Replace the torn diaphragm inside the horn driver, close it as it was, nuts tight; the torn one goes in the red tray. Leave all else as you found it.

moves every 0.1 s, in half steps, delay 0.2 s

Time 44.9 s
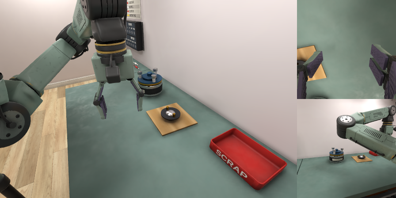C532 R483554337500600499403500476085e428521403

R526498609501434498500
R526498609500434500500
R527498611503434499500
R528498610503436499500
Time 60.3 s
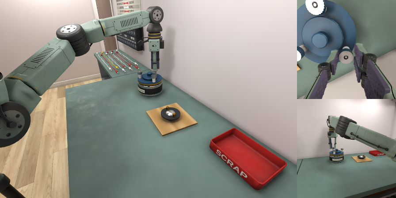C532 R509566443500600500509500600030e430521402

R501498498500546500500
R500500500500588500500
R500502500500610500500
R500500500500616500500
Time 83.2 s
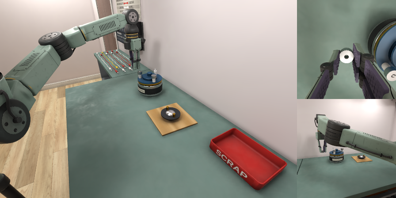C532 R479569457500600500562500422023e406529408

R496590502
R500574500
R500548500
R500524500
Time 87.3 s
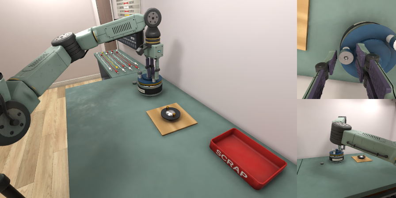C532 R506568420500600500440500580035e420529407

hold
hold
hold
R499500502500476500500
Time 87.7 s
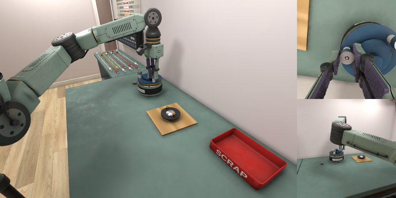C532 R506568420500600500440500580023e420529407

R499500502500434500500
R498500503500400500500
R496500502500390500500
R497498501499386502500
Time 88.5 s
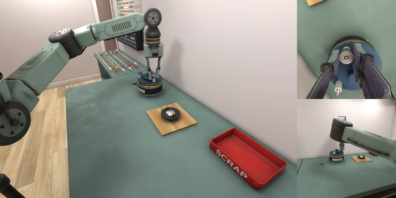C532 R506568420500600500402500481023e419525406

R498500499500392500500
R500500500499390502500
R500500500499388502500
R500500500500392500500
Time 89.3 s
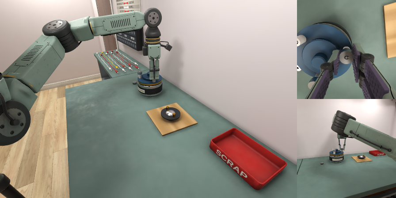C532 R506568420500600500523500403023e418518403

R499500502500390500500
R499500502500390500500e501496498
R499500502500388500500e501504503
R499500502500388500500
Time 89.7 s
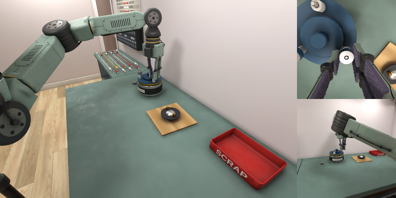C532 R506568420500600500586500450023e418518403

R499500502500388500500e499492497
R499500502500390500500e499504502
R499500502500392500500
R497500501500392500500e499494497
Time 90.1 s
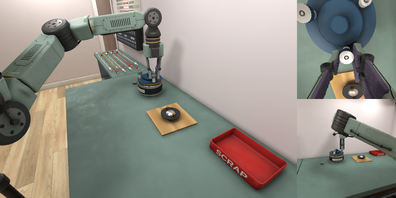C532 R506567420500600500596500529023e418517403

R497500501499390502500e502504501
R497500501499412502500
R497500501500456500500
hold
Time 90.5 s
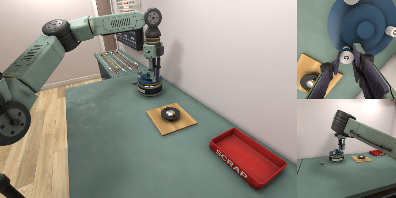C532 R507567420500600500548500588023e418517403

hold
R497496501499500502510
R499492502499508502507e503506502
R500492500500548500500
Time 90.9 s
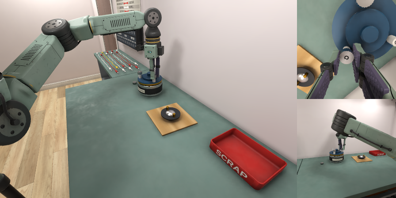C532 R507567420501600500537500593023e418517403

R501498498500590500500
R501500498500610500500
R500500500500612500500
R500500500500614500500
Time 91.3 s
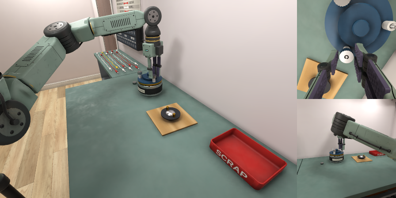C532 R506566420500600500573500569030e418519404

R500500500500612500500
R500500500501616498500
R500500500501614498500
R500500500500614500500
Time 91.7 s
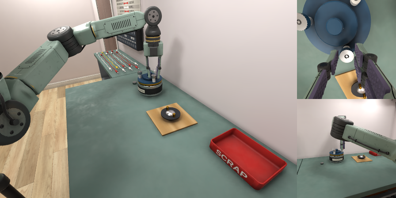C532 R506566420500600499600500502030e419523405

R500500500502614501500
R500500500500614500500
R500502500500614500500e502506501
R502502501500614500500e501496498
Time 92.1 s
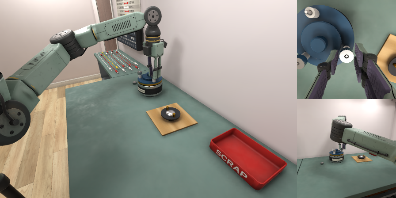C532 R506566420500600500561500421030e419526406

R500500500500614500500
R500498500500612500500
R500500500500614500500
R500500500500614500500e495490497
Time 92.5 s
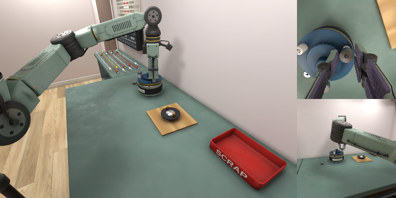C532 R506566420500600500482500402030e420527407

R500500500500614500500
R500498500500616500500
R500502500500612500500
R500502500500612500500e497492498
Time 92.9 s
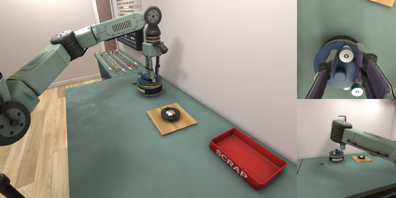C532 R506566420500600500415500448030e420527406

R500500500500612500500
R500498500500616500500
R500500500500614500500
R500500500500614500500
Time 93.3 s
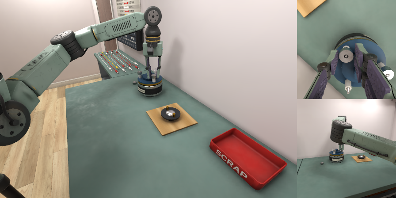C532 R506566420500600500404500528030e420527407

R500500500500606500500
R500500500500566500500
R500500500500524500500
hold
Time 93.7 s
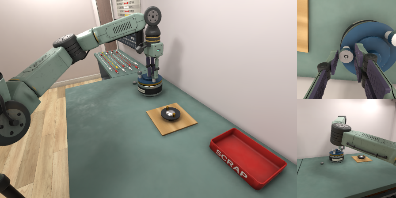C532 R506566420500600500446500584030e420530407

R500500500500500500488
hold
hold
hold
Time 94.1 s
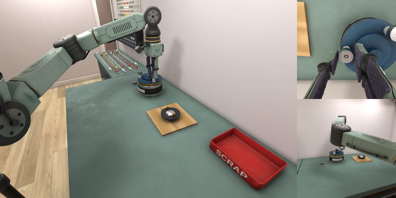C532 R506566420500600500455500590028e420531407

hold
hold
R500500500500492500500
R500500500500452500500
R499500502500412500500
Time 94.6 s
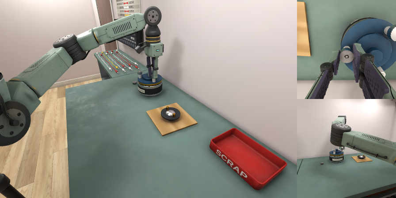C532 R506566420500600500455500590023e420531407

R499500502500392500500
R499500502500386500500
R499500502500386500500
R499500502500384500500
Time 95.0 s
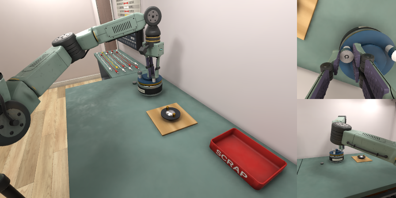C532 R506566420500600500422500563023e420529407

R499500502500386500500
R499500502500388500500e497476493
R499500502500388500500
R499500502500386500500
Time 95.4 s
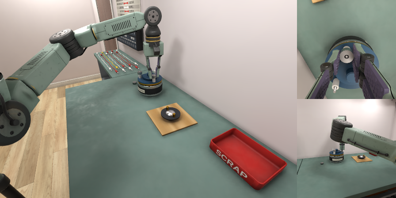C532 R507566420500600500404500473023e419525406

R499500502500384500500
R499500502500384500500
R499500502500388500500
R500500500500386500500
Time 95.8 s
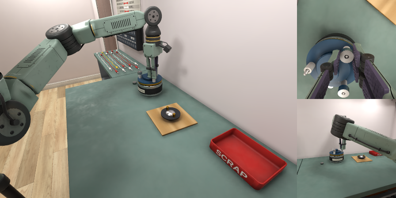C532 R507566420500600500455500411023e419521405

R500500500500384500500e501490496
R500502500500386500500e500500500
R500502500500386500500
R500502500500386500500e499502502
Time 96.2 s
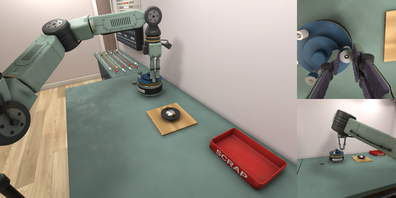C532 R506566420500600500536500407023e418517403

R500502500500386500500
R500502500498386499500e500500500
R500502500500386500500e501508503
R500502500500386500500
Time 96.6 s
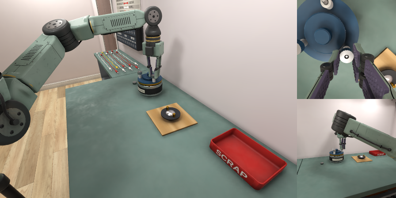C532 R506566420500600500593500463023e418517403

R500502500500386500500e499494497
R500502500500384500500e499504502
R500502500500386500500
R500502500500394500500
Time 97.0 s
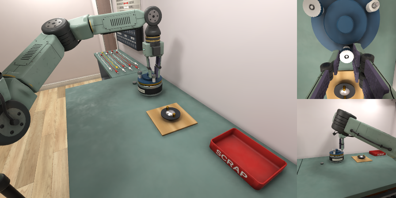C532 R506566420500600500589500545023e418516403

R500502500500434500500
R500502500500474500500
hold
hold
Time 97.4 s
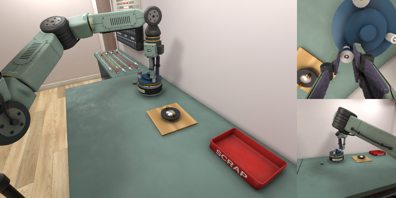C532 R506566420500600500540500592023e418515402

R500502500500500500510
R500500500500500500507
hold
hold
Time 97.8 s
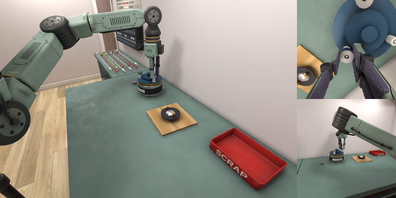C532 R506566420500600500537500593025e418514402

R502500501500508500500
R502500501500548500500
R500500500500588500500
R500500500500610500500
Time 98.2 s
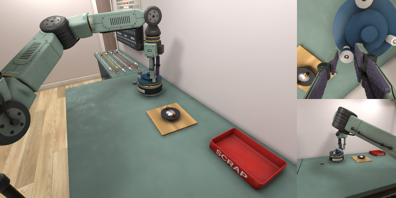C532 R506566420500600500538500592030e418515402

R500500500500614500500
R500500500500614500500e502530511
R500500500500612500500
R500500500500612500500
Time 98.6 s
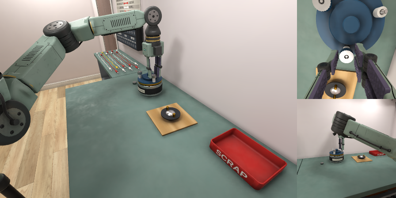C532 R506566420500600500591500542030e418519404

R500500500500612500500
R500500500500612500500
R500500500500612500500
R500500500501616498500
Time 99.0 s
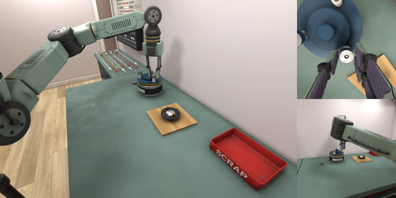C532 R506566420500600500596500471030e419524406

R500500500501614498500
R500500500500616500500
R500500500500614500500e503496499
R500500500500612500500
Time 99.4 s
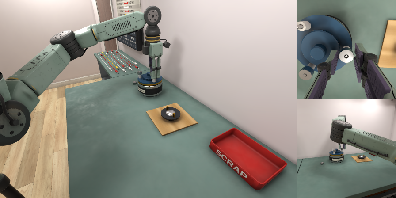C532 R506566420500600500534500406030e420527407

R500500500500616500500
R500502500500612500500
R500500500500614500500e497494498
R500500500500616500500e496484495
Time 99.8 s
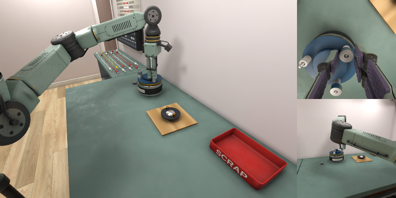C532 R506566420500600499452500412030e420528407

R500500500500612500500
R500500500500610500500
R500500500500612500500e501510503
R500500500501616498500e498490499
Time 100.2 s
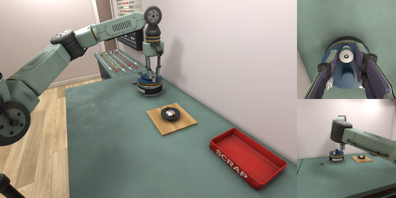C532 R506566420500600500403500477030e420527406

R500500500500616500500
R500500500500614500500
R500500500500604500500
R500500500500568500500
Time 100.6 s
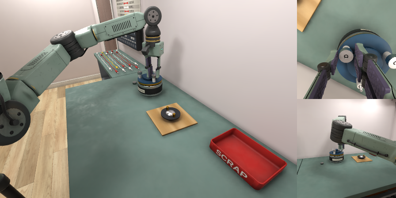C532 R506566420500600500418500557030e420527407

hold
hold
R500500500500500500488
hold
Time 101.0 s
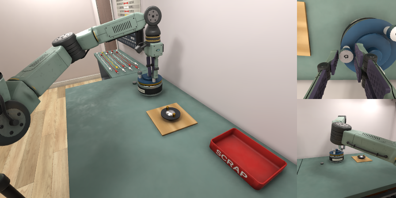C532 R506566420500600500455500589030e420529407

hold
hold
R499500502500492500500
R499500502500452500500
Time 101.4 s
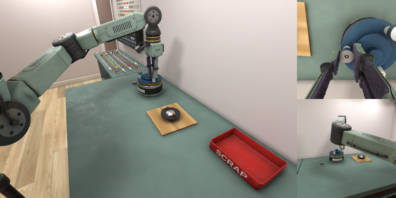C532 R506566420500600500456500590023e420529407

R499500502500410500500
R499500502500390500500
R499500502500386500500
R499500502500386500500
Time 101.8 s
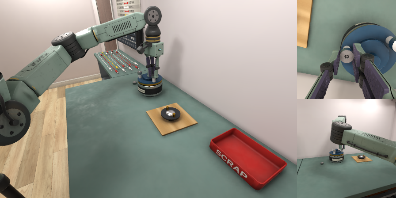C532 R506566420500600500429500570023e420528407

R499500502500384500500
R499500502500386500500
R499500502500384500500
R499500502500386500500e498474492
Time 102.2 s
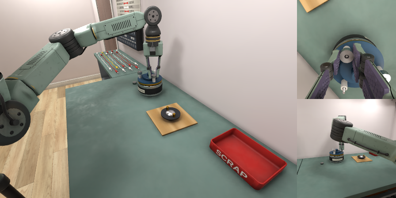C532 R507566420500600500400500506023e419525406

R499500502499386502500
R499500502499386502500
R498500499500386500500
R498500499500388500500
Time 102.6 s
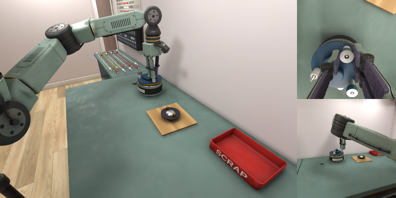C532 R507566420500600500437500422023e419520404

R500500500500386500500e503498499
R500500500499386502500
R500500500499386502500e500502500
R500500500500386500500e499504502
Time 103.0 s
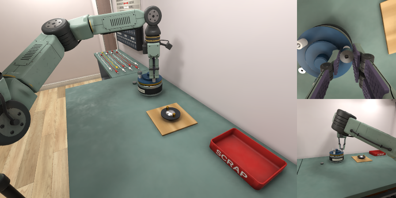C532 R506566420500600500516500401023e418517403

R500500500500388500500
R500500500500386500500e503504502
R500500500500386500500
R500500500500388500500
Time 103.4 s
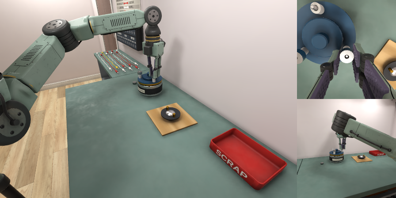C532 R506566420500600500584499445023e418517403

R500502500500386500500e502502501
R500502500500386500500
R500502500500384500500e502500501
R500502500499384502500e501506503
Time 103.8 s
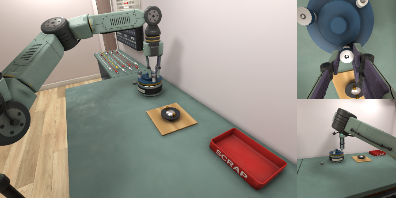C532 R506566420500600500597500524023e418517403

R502502501499394502500
R502502501500434500500
R500502500500474500500
hold
